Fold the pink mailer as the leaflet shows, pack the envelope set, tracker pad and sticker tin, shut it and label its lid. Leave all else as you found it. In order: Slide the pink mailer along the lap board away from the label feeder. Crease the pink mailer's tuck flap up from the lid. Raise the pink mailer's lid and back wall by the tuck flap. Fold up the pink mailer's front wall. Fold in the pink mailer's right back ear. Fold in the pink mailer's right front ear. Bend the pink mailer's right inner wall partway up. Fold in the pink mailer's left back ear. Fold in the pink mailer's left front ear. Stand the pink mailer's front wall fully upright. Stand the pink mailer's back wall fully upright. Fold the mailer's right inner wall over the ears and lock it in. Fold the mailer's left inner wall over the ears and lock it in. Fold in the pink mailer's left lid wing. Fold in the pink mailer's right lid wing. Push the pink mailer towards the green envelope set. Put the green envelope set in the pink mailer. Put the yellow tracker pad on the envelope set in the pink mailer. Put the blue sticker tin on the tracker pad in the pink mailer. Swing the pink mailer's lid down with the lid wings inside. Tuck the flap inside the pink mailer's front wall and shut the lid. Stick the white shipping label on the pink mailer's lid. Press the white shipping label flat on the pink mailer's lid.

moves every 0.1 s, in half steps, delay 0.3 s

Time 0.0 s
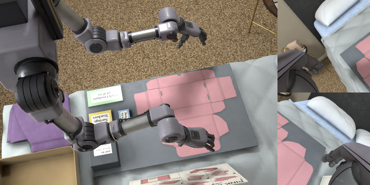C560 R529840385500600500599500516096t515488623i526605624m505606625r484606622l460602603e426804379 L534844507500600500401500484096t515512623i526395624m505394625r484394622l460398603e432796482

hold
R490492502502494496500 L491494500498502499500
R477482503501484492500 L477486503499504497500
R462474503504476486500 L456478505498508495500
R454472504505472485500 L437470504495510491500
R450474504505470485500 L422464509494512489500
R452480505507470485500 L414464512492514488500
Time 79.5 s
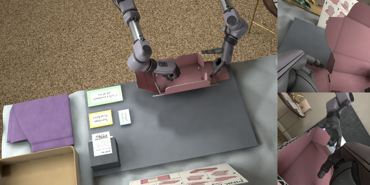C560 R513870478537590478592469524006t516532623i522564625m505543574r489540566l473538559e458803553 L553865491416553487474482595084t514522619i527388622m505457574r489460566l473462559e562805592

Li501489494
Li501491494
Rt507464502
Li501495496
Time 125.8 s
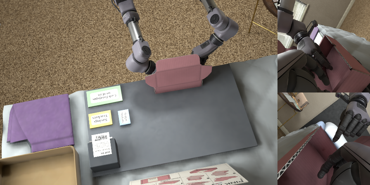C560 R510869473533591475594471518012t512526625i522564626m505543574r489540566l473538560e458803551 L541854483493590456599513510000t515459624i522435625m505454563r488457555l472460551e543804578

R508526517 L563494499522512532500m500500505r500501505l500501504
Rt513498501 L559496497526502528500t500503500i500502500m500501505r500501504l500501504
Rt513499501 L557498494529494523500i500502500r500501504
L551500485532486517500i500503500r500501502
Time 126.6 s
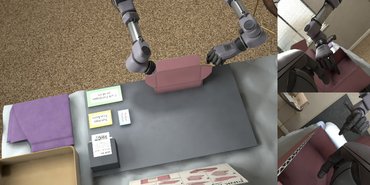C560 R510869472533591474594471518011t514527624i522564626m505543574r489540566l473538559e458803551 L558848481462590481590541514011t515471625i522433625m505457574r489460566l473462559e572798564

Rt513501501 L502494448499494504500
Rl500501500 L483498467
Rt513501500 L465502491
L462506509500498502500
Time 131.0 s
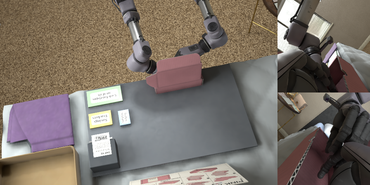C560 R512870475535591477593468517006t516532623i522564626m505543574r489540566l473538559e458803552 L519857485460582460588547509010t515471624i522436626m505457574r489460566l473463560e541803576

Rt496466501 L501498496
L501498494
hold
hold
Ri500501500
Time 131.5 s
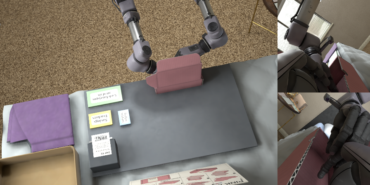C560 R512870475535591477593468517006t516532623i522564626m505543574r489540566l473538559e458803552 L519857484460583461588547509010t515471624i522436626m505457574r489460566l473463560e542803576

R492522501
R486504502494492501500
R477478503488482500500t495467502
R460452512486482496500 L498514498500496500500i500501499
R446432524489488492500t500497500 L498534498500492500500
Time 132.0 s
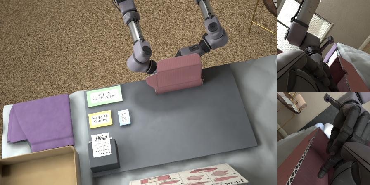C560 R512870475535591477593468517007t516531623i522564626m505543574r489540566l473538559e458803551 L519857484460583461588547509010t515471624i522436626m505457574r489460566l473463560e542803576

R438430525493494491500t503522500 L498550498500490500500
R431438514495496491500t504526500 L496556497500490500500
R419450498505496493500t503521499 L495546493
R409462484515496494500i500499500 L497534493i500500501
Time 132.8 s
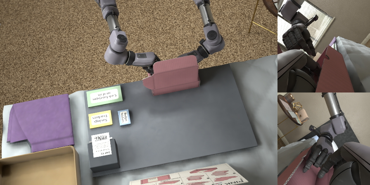C560 R489850477543587477588463529011t515527625i522564626m505543574r489540566l473538559e434804556 L519869482462582458587548515008t515469624i522436625m505457574r489460566l473463560e544803572

R457500449529516498500 L497514506t502517505
R470502459522514499500 Lt502520505
R485502478512508500500 Lt503523505
R495502493 Lt503525505
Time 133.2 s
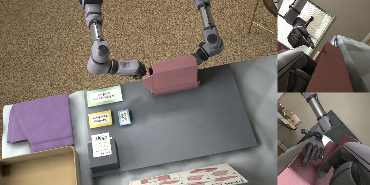C560 R473848468544590494589458514010t515529625i522564626m505543574r489540566l473538559e422799542 L518871480462582457587548515000t514459621i522436626m505457574r489460566l473463560e545802570

Lt503527505
Lt503529505
Lt504531505
Lt504533505
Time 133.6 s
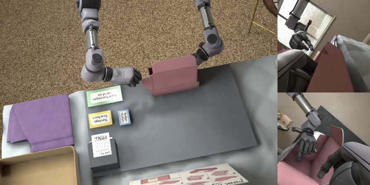C560 R469848462544590501590456503010t515529625i522564626m505543574r489540566l473538559e421796535 L518871480462582457586548515000t514460621i522436626m505457574r489460566l473463560e545802570

Lt504534505
R504502503 Lt503536504
Lt503537503
Lt503539503
Lt503540503
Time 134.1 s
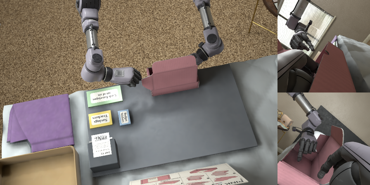C560 R469848462544590501590456504010t515529625i522564626m505543574r489540566l473538559e421796536 L518870480462582457586548515001t516462622i522436626m505457574r489460566l473463560e545802570

Lt503541502
R494500501 Lt503542502
R477500494502502500500
R470500483
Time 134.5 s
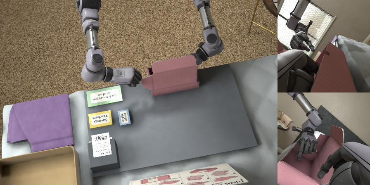C560 R469848462544590501590456504010t515529625i522564626m505543574r489540566l473538559e422796536 L517870480462582457586549515002t516464623i522436626m505457574r489460566l473463560e544802570

R482500469500504498500 Lt503542501
R504496456501504496500 Lt503541501
R516494450501506494500
R525494457 Lt503540501
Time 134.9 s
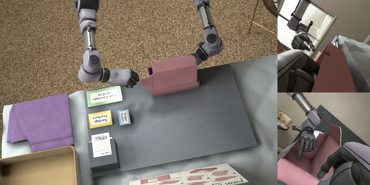C560 R465848460544590501590456503010t515529625i522564626m505543574r489540566l473538559e420795533 L517869480462581457586549515004t516465623i522436626m505457574r489460566l473463560e544802570

R535498483
R542502506498502498500
R538504520499504496500 Lt503540502
R522508532499508492500
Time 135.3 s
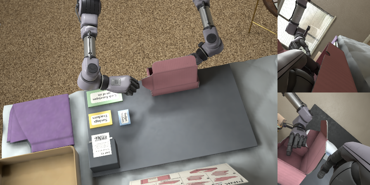C560 R468846450547588500588453500010t515529625i522564626m505543574r489540566l473538559e424791524 L517869479462582457586549515004t516465623i522436626m505457574r489460566l473463560e544802570

R509510550499514482500 Lt503541502
R501512561498520473500
R502512555498524469500i500501500 Lt502541502
R510510540496526469500
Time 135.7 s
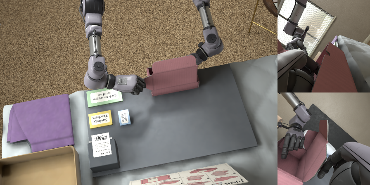C560 R474847452549587498587451498010t515529625i522564626m505543574r489540566l473538559e427794528 L517870479462581457586549515004t517465622i522436626m505457574r489460566l473463560e544802570

R517510533495526469500
R524508528493526469500
R529508523491526468500i500504501
R532506519488526472500
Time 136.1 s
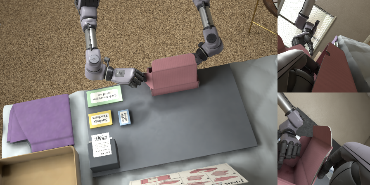C560 R476848461564576487574435485009t515529625i522562625m505543574r489540566l473538559e419798543 L517869479462581456586549515004t516466623i522436626m505457574r489460566l473463560e544802570

R536506515488528474500i501506502
R539508512490530474500i501507502
R544506506487530476500
R545506497489526480500i501507501
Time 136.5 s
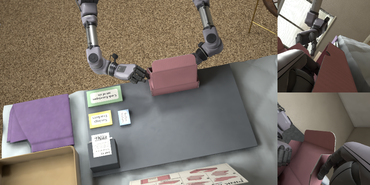C560 R480849465574560470556420478008t515529625i522560625m505543574r489540566l473538559e419800551 L517869479462581456586549515005t516466623i522436626m505457574r489460566l473463560e544802570

R543504482492518487500 Lt502540502
R536500475495510493500
hold
R504502501500498502500
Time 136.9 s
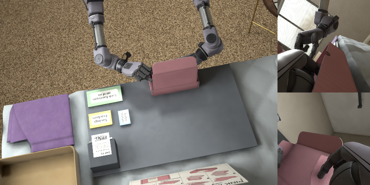C560 R488849465574545450537410475009t515529625i522564626m505543574r489540566l473538559e426803555 L517869479462581456586549515005t516466623i522436626m505457574r489460566l473463560e544802570

R491502519505486507500i500502501
R483500532510478514500 Lt502540501
R475500543513476522500i500499500
R472500552516482527500 Lt502539501
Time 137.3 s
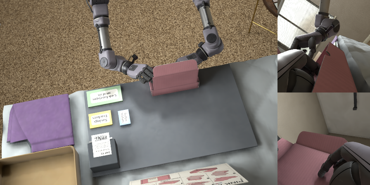C560 R492849462574541446534409476011t515529625i522567626m505543574r489540566l473538559e430803552 L517869480462581457586549515004t516465623i522436626m505457574r489460566l473463560e544802570

R469496558518496529500i500498500
R463492559518506531500i500499500 L506516513502504498500
R458488548518512531500i500498499 L504494515502510498500
R453486531518516527500 L506468517502512498500t502538502
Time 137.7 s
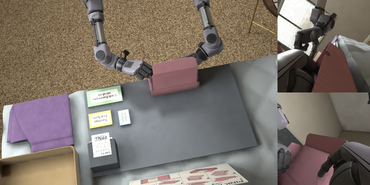C560 R487850470574556462550417475011t515529625i522567626m505543574r489540566l473538559e423803560 L517870479462582457586549515004t516465623i522436626m505457574r489460566l473463560e544802570

R441486517521520525500 L508438515502506500500
R428486509521522521500 L508418511503498505500t502514499
R421486502519522519500 L513414508503490507500t498481501
R430488498516518515500 L523430509507484507500t497471500
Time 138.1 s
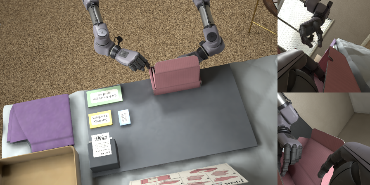C560 R477848480557575466564434461010t515529625i522564625m505543574r489540566l473538559e414800577 L518866481460582459587548511027t516489626i522436626m505457574r489460566l473463560e544802571

R450494497513514508500 L534450513513476506500t498473499
R470498496507510505500 L543470512519472505500
R486500498 L545482511521472505500t500494499
L549488509523472506500
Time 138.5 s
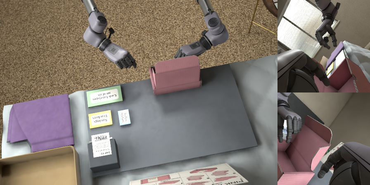C560 R462845481541586470565450443010t515529625i522564625m505543574r489540566l473538559e405795583 L521850483460582459585550517025t516486626i522436626m505457574r489460566l473463560e541804579

L547492509523472506500
L543496508522474503500
L535500507518480503500
L524500504512486504500
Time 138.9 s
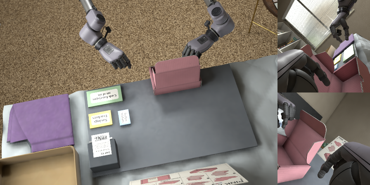C560 R457845480538588471563453439010t515529625i522564625m505543574r489540566l473538559e402793583 L530845486464586464577549541010t515472624i522436626m505457574r489460566l473463560e543805586

L512500502506492501500
hold
hold
L500502500
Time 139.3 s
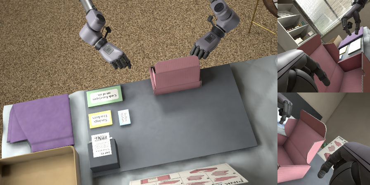C560 R457845480538588471563453439010t515529625i522564625m505543574r489540566l473538559e402793583 L538844488467590471568544558010t515472624i522436626m505457574r489460566l473463560e546805589

hold
hold
R500500498
R501500496 L502502500
hold
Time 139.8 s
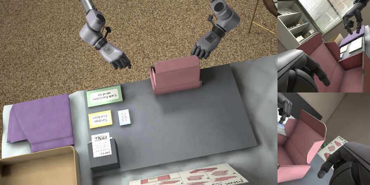C560 R457845480538588471563453439010t515529625i522564625m505543574r489540566l473538559e402793583 L538844488467590471567544560010t515472624i522436626m505457574r489460566l473463560e546805590

hold
hold
R487502492508506499500t500497499i500503500 L508500503503498505500t500502500i500497500
R476504482516512500500t500494499i501506500 L517500507507494509500t500506500i501494500
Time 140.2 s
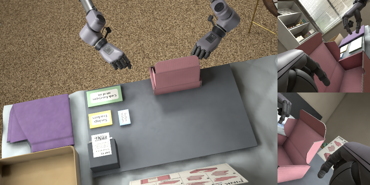C560 R457845480538588471563453439010t515529625i522564625m505543574r489540566l473538559e402794583 L538845488467590471567544560010t515472624i522436626m505457574r489460566l473463560e546805590

R469504475520516501500t500491500i501509501 L527500508512490514500t500509500i501491500
R466506473522520499500t500489500i501510500 L535502511515486518500t500511500i501490500
R460508468522522499500t500488500i501511500 L543504512521482523500t500511500i501489500
R458508468525524498500t500488500i501511500 L545504513522480526500t500511500i501489500
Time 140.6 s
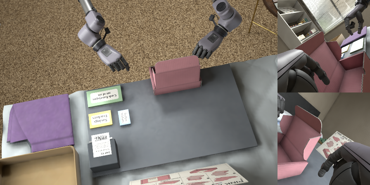C560 R453845477536590477559459430018t515523624i523570626m505543574r489540566l473538559e402794580 L541845489463589474562544564018t515477624i522430626m505457574r489460566l473463560e551806591

R456510467527526498500t500489500i501511500 L545504509524480528500t500511500i501489500
R456510467525526498500t500489500i501511500 L539506508524480530500t500511500i501489500
R458512468525526498500t500489500i501511500 L534506505524480530500
R458514468525526496500t500489500i501511500 L526506504524480530500
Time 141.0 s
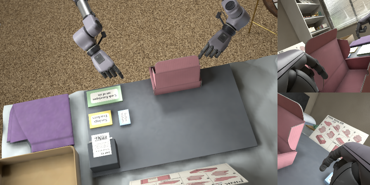C560 R445847471534593488545472415039t515509624i524584626m505543574r489540566l473538559e400793574 L550845492450585482545543579039t515490625i524416626m505457574r489460566l473463560e563805594

R456516467523528495500t500489500i501510500 L518506501524480530500
R456518467523528495500t500489499i501509499 L510508499524480530500
R458522469523528495500 L507512497524480528500
R460526470521526495500i500503499 L503516492526480528500
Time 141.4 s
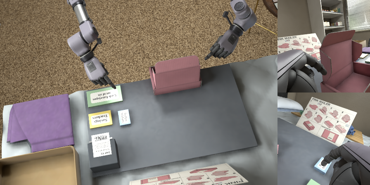C560 R436850464536593498527487404061t515495624i525599626m505543574r489540566l473538559e399793567 L555846493435575488523535591050t515498624i524409626m505457574r489460566l473463560e570804595

R471532477515518496500 L502518488526480530500
R484538487508510499500 L502520486524480530500
R494544497504506501500 L504522484524480528500
R500542500 L504522486524480528500
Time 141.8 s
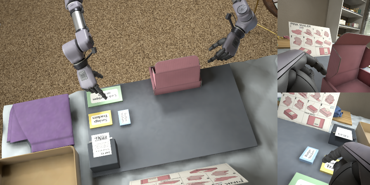C560 R428855459540592504510500401071t515488623i526604625m505543574r489540566l473538559e400794561 L555848492423563490506523597050t515498624i524409626m505457574r489460566l473463560e571804595

R500526500500500500500 L500526484524480528500
R500508500 L500528486523482524500
L496528487517486519500
L493530491512490514500
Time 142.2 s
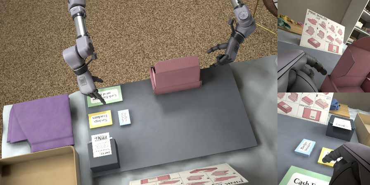C560 R427863458540591506507503400071t515488623i526604625m505543574r489540566l473538559e404796558 L556852489413547488488505599050t515498624i524409626m505457574r489460566l473463560e571804591

L487530492505494507500
L481530495
L472528496
L468526495
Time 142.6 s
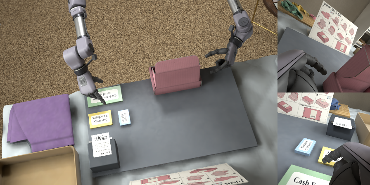C560 R427863458540591506507503400071t515488623i526604625m505543574r489540566l473538559e405796558 L555858486409537484480491598050t515498624i524409626m505457574r489460566l473463560e570804587

L472520496
L476516496
L471508494
L459502490
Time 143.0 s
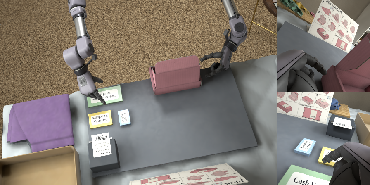C560 R427863458540591506507503400071t515488623i526604625m505543574r489540566l473538559e405796558 L549863485409537484479491597050t515498624i524409626m505457574r489460566l473463560e566804583

L444500480500498500500
L436500470t500499500
L433498464500498500500t500494500i500504500m500500499r500500499l500499499
L433498462t500491500i499507500m500500497r500500497l500500497
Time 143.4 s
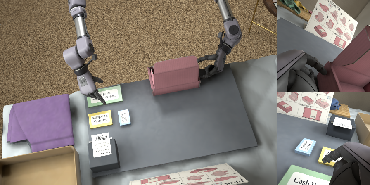C560 R427863458540591506507503400071t515488623i526604625m505543574r489540566l473538559e405796558 L542865483409537484479492597050t515498624i525409626m505457574r489460566l473463560e562804582

L435500462500498500500t500493500
L435500462t500499500i500503500m500500497r500500497l500500497
L442500465500496498500t500503500i500499500m500500497r500500497
L454498471t500504500i500497500m500500497r500499498l500499498
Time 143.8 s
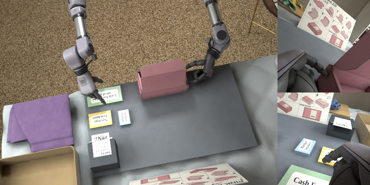C560 R427863458540591506507503400071t515488623i526604625m505543574r489540566l473538559e405796558 L526865475409537482478491597040t515491624i524415626m505457571r489460563l473463558e550803574

L490490486m500500505r500500505l500500503
L532478501t500505500i500495500l500500504
L564464516501500494500
L577450524502500488500r500500501
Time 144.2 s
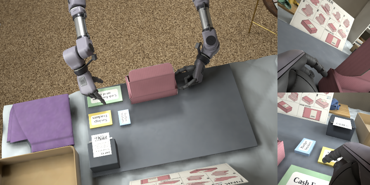C560 R427863458540591505507503400071t515488623i526604625m505543574r489540566l473538559e405796558 L518864469409537481476492597044t515494624i524413626m505457570r489460562l473462556e544802570

L578438530503498478500
L572434533506498471500
L558440531506500471500
L547450525506502475500
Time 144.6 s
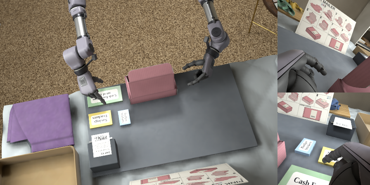C560 R427863458540591506507503400071t515488623i526604625m505543574r489540566l473538559e405796558 L530856472412543481475492597050t515498624i524410626m505457575r489460566l473462560e547804576

L534464517505502481500
L521478511504500488500
L509490505501500494500
hold
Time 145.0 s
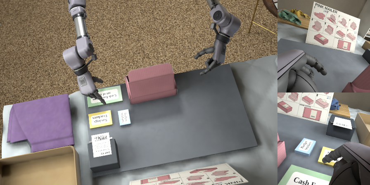C560 R427863458540591506507503400071t515488623i526604625m505543574r489540566l473538559e405796558 L543845479423561483473493596050t515498624i524409626m505457575r489460566l473462560e546805586

L500500500
hold
hold
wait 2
L498498500
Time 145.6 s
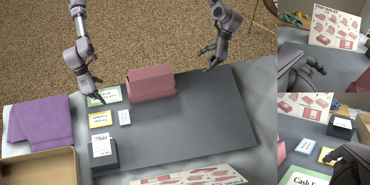C560 R427863458540591506507503400071t515488623i526604625m505543574r489540566l473538559e405796558 L545843480425564484473493596050t515498624i524409626m505457575r489460566l473462560e546805587

hold
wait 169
R500518500
R498536500
R500542500
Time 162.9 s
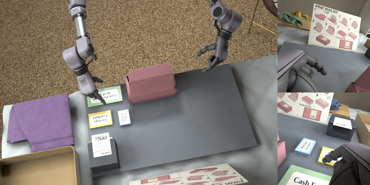C560 R427863458540591506507503400071t515488623i526604625m505543574r489540566l473538559e405796558 L545843480425564484473493596050t515498624i524409626m505457575r489460566l473462560e546805587

R500536500
R500520500
R500508500
hold
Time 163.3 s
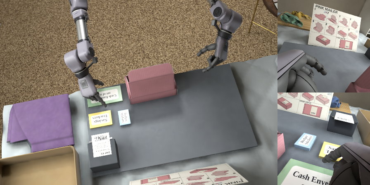C560 R427870458541591506507503400071t515488623i526604625m505543574r489540566l473538559e408797556 L545843480425564484473493596050t515498624i524409626m505457575r489460566l473462560e546805587

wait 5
Rt500507502i500498501
Rt500511502i499494501
Rt500513501i499491501
Rt500512500i499491500
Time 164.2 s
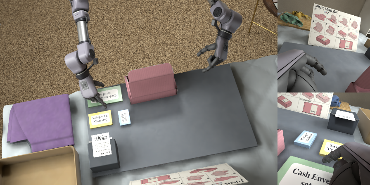C560 R427872458540591506507503400071t515488623i526604625m505543574r489540566l473538559e409797555 L545843480425564484473493596050t515498624i524409626m505457575r489460566l473462560e546805587

Rt500508500i499491500
Rt501501501i500497501r500500499
Rt501506501i500493502m500500498r500500497l500500498
Rt501511502i499490502m500500497
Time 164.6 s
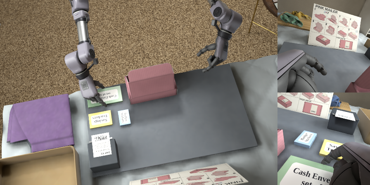C560 R427872458540591506507503400055t515500624i525597626m505543574r489540566l473538559e409797555 L545843480425564484473493596050t515498624i524409626m505457575r489460566l473462560e546805587

Rm500500497r500500497l500500497
Rt501512501i499489501m500500497r500500497
Rm500500497l500500498
Rm500500497r500500497l500500498
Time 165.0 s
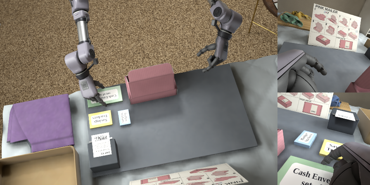C560 R427872458540591506507503400055t515500625i525596626m505543572r489540564l473538558e409797555 L545843480425564484473493596050t515498624i524409626m505457575r489460566l473462560e546805587

Rm500500497l500500498
R500494500m500500497r500501497l500501498
R500472500
R498446500m500500497r500501498l500501498
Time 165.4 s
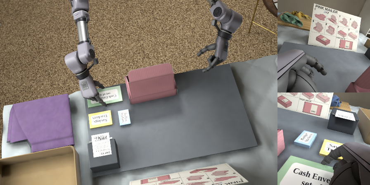C560 R427872458540591506507503400054t515500625i525596626m505543568r489541561l473538555e409797555 L545843480425564484473493596050t515498624i524409626m505457575r489460566l473462560e546805587

R498428500
R502424500m500501498r500501498l500501498
R507442505
R516468515
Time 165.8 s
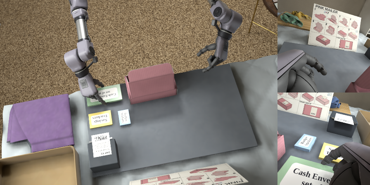C560 R427866458540591505507503400054t514500625i525596626m505543565r488542558l473539553e406796557 L545843480425564484473493596050t515498624i524409626m505457575r489460566l473462560e546805587

R539486534
R561494550500498500500
R578498560500496500500
R584498559
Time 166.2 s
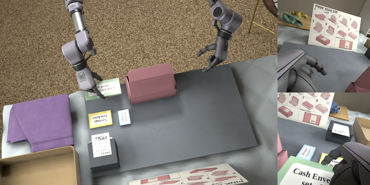C560 R428854459540592505507503400055t514500625i525596626m505544563r488543556l472540551e401794561 L544843479425564484473493596050t515498624i524409626m505457575r489460566l473462560e546805587

R591498556500498498500
R596498547500498498500
R599498531
R600500519
